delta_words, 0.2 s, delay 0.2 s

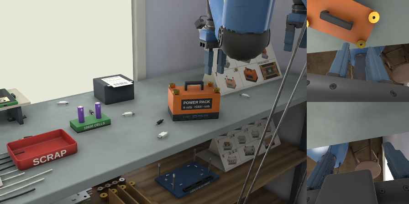R 541 228 1189, 0 100 0, 80 0 60, 94. L 189 255 947, -1 100 0, 94 1 34, 32. Base. Camera 417, 0 36 93, 100 0 0

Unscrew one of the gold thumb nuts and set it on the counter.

L right 9 down 15 near 2 cw 10 B500500500
